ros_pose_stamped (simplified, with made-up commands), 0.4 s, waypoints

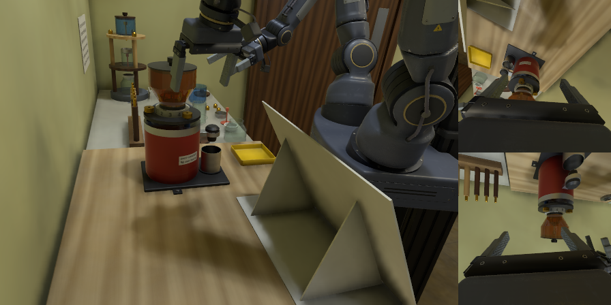R 464 -156 293, 76 47 -44, -56 82 -10, 110. L 481 180 317, 21 -23 -95, 75 66 0, 110. Base. Camera 406 836 470, 1 -91 -42, -100 -5 7
right_pose: {position: {x: 0.4637, y: -0.1559, z: 0.2928}, orientation: {x: -0.277, y: 0.801, z: 0.117, w: 0.517}}
right_gripper: {position: 0.1100}
left_pose: {position: {x: 0.4814, y: 0.1800, z: 0.3168}, orientation: {x: 0.406, y: 0.900, z: -0.064, w: 0.145}}
left_gripper: {position: 0.1100}
base: {forward: 0.0000, left: 0.0000, turn_left: 0.000}

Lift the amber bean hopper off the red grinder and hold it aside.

right_pose: {position: {x: 0.4939, y: -0.1156, z: 0.2669}, orientation: {x: -0.327, y: 0.675, z: 0.264, w: 0.606}}
base: {forward: -0.0001, left: 0.0001, turn_left: 0.000}
